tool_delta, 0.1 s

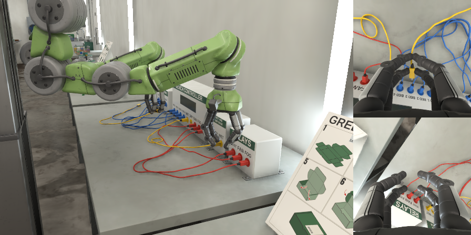R 127 308 798, 0 100 0, -89 0 45, 22, tips 18 -19 147, 18 19 146, -18 20 147, -18 -19 147. L -98 361 1319, -1 100 1, -59 -1 81, 0, tips 18 7 148, 18 -5 148, -18 -11 146, -18 12 146. Base. Camera 454, 0 29 96, 100 0 0

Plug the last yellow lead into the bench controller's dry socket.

R500500500500500500499t500500500i500500500m500500500r500500500 L497453508501500514500t500477487i500533478m500529484r500472485 B500500500
